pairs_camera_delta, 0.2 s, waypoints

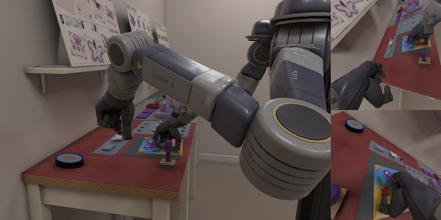R 5 144 848, -2 98 22, -83 -14 54, 15, tips 17 26 107, 18 66 109, 7 45 62, -11 42 56, -22 41 51. L -107 69 587, -1 98 22, 49 20 -85, 12, tips 18 -28 107, 17 -67 108, 6 -43 74, -10 -40 66, -22 -39 59. Base. Camera 1144, 1 -98 -22

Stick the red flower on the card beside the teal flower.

R: position x=+0 y=-1 z=+0 rotation rx=+0.0 ry=+0.0 rz=-0.1 grip=+3 thumb thumb_x=+0 thumb_y=-3 thumb_z=+0 index index_x=-1 index_y=+2 index_z=+0 middle middle_x=+0 middle_y=+0 middle_z=+0 ring ring_x=+0 ring_y=+0 ring_z=+0 little little_x=+0 little_y=+0 little_z=+0 | L: position x=+0 y=+0 z=+0 grip=+1 thumb thumb_x=+0 thumb_y=+0 thumb_z=+0 index index_x=+0 index_y=+0 index_z=+0 middle middle_x=+0 middle_y=+0 middle_z=+0 ring ring_x=+0 ring_y=+0 ring_z=+0 little little_x=+0 little_y=+0 little_z=+0 | base forward=+0 left=+0 turn_left=+0.0
